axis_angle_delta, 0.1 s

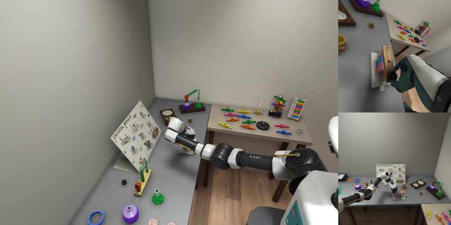R 491 -585 110, 1 -1 -100, -56 -83 0, 11, tips 9 30 123, 17 66 125, 7 46 63, -11 43 56, -22 42 51. Base. Camera 325 343 974, 24 -79 -56, -96 -27 -3

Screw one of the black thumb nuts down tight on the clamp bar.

position: -0.2 0.1 -0.2; rotation: 0.37 0.49 -0.79 0.8; gripper: 0.0; thumb: 1.2 3.1 -1.4; index: 0.4 -3.2 -1.5; middle: 0.0 0.0 0.0; ring: 0.0 -0.1 0.0; little: 0.1 0.0 0.0
base: 0.0 0.0 0.0
